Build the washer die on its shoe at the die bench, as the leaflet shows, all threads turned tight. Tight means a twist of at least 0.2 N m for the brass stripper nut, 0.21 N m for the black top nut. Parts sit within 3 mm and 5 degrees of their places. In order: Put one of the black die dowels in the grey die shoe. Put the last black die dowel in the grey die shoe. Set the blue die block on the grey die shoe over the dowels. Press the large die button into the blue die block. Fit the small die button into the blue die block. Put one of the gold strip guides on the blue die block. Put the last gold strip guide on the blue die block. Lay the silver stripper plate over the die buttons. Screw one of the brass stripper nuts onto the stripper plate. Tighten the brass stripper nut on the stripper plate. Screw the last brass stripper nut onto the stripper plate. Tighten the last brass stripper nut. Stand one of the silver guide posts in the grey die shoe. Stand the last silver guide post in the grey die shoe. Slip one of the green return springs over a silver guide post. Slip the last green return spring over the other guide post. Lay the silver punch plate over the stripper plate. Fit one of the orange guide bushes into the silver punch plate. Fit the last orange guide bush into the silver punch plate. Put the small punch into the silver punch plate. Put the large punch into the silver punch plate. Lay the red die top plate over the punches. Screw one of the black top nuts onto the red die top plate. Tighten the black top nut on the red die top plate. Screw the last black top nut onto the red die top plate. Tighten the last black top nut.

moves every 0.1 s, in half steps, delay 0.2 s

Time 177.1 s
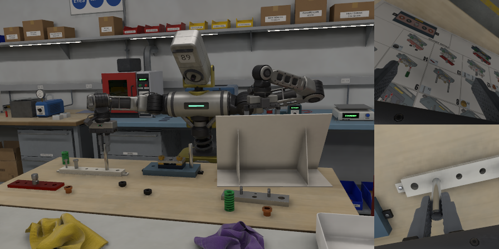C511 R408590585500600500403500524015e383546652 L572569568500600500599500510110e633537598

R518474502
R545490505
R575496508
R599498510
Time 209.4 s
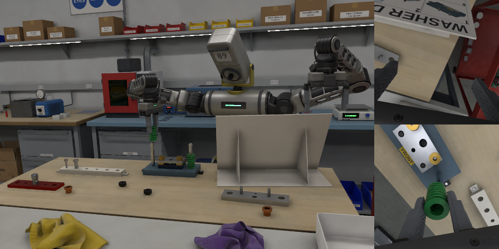C511 R459574590500600500445500417031e434533657 L616547525500600500599500490110e664524567

R493504495
R496504498
R500506500
R501508501
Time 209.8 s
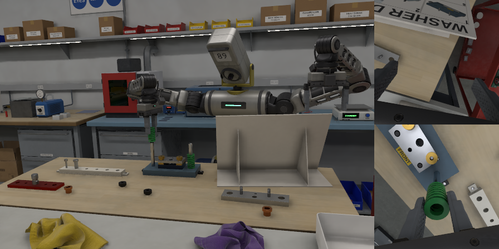C511 R458575590500600500444500417031e434534656 L616547525500600500599500490110e664524567

R500510500
R500510500
R500508500
hold
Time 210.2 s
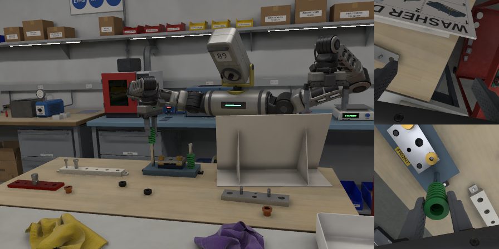C511 R458577590500600500444500417031e434534657 L616547525500600500599500490110e664524567

hold
hold
R500510500
R500522500
R500540500
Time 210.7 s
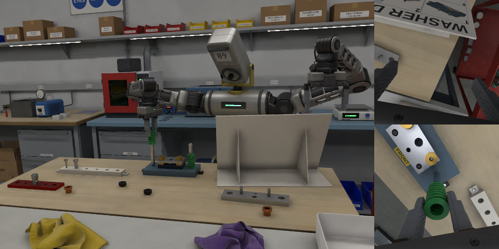C511 R458578590500600500444500417031e434535657 L616547525500600500599500490110e664524567

R500552500
R500558500
R500560500
R501558501e499510501
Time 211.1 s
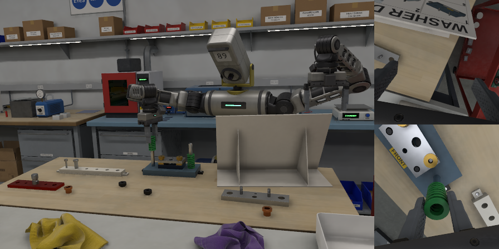C511 R458588590500600500444500417031e433539657 L616547525500600500599500490110e664524567

R500554500
R500540500
R501528501
R500512500
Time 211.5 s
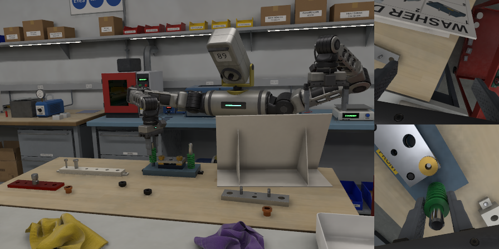C511 R458600590500600500444500417031e433541657 L616547525500600500599500490110e664525567

hold
hold
R500500500500500500510
R500500500500500500509
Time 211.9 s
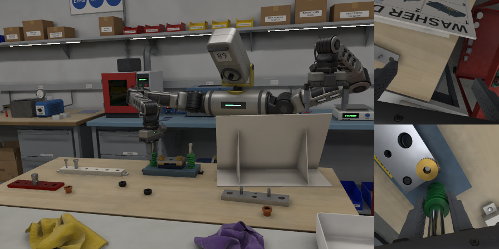C511 R458603590500600500444500417031e432542657 L616547525500600500599500490110e664524567

hold
hold
R500494500
R500482500
R500458500
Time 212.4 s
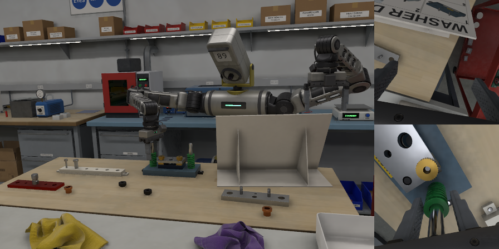C511 R458603590500600500444500417040e432542657 L616547525500600500599500490110e664524567

R500432500
R500418494
R502418482500504500500
R506434459500510500532e510458458
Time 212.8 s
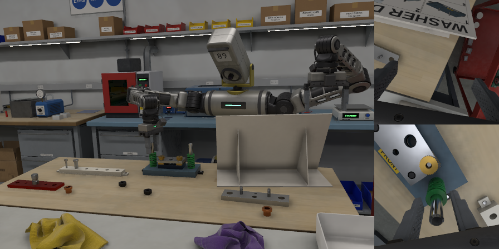C511 R458592590500600500444500417040e433538657 L616547525500600500599500490110e664524567

R512460430500518500500
R514482406500524500500
R515498392500526500500
R516518387500528500500
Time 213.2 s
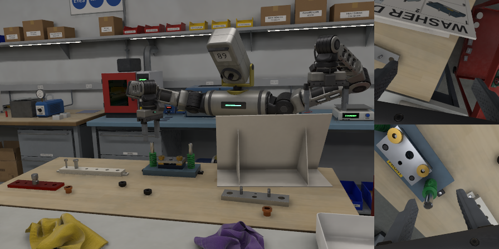C511 R459579578500600500436500423072e436530643 L616547525500600500599500490110e664524567

R518542386500530500500
R515562392499528501500
R513574399499524501500
R509568418499520501500
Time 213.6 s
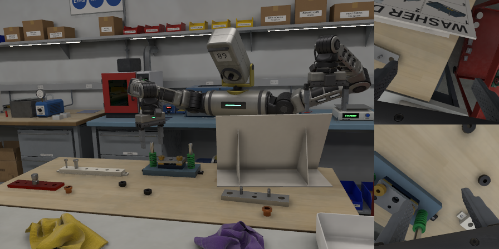C511 R463585553501600501421501439072e444531620 L616547525500600500599500490110e664524567

R507550448499514501500
R503528476e515508478
R499512493497502500500
R499502499
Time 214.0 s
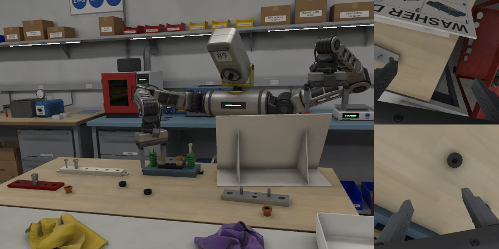C511 R465597538500600501414500450072e450535608 L616547524500600500599500490110e664524567

hold
hold
B500500503
B500500511
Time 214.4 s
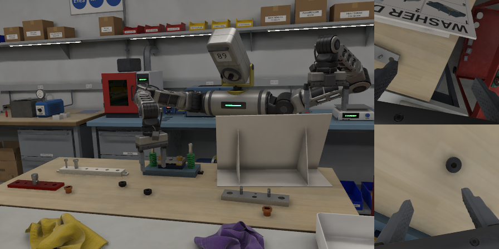C511 R464598538500600500413500450072e450535608 L616547525500600500599500490110e664524567

B499500523
R501500499 L503500500 B498500535
B498500546
R503500500 B498500555
